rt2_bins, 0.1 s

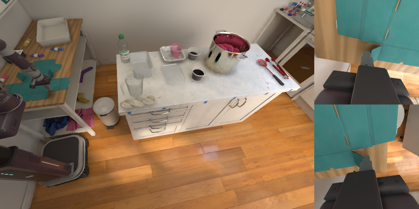R 356 -214 58, 1 -1 -100, -5 -100 1, 0. L 369 115 59, 1 0 -100, -5 -100 0, 0. Base. Camera -510 -816 907, 51 -18 -84, -27 -96 4

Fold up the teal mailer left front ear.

0 129 140 128 128 128 128 255 128 117 129 128 128 128 255 128 128 128
